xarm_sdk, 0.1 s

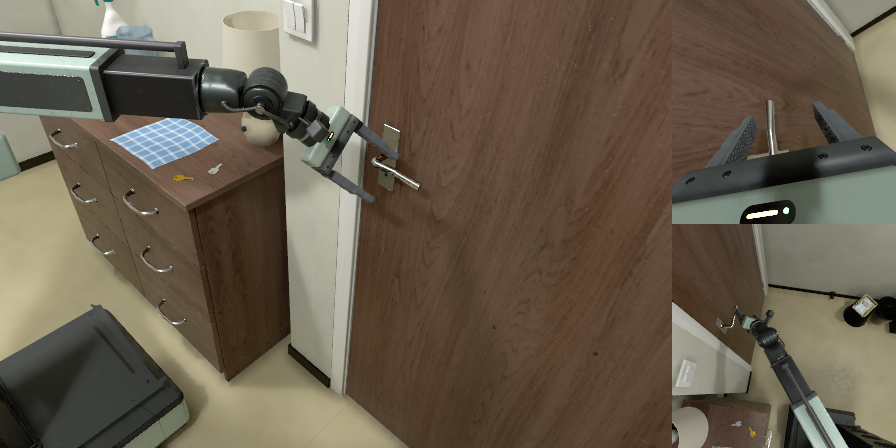R 595 -646 1051, 55 -56 -62, -78 -8 -63, 82. Camera -27 -1097 1572, 57 51 -64, 68 -73 3
arm.set_servo_cartesian([595.2, -646.1, 1051.1, -134.7, -28.5, -110.0])
arm.set_gripper_position(631)

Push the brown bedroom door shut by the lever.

arm.set_servo_cartesian([550.3, -646.6, 1053.8, -133.9, -28.6, -110.4])
arm.set_gripper_position(847)
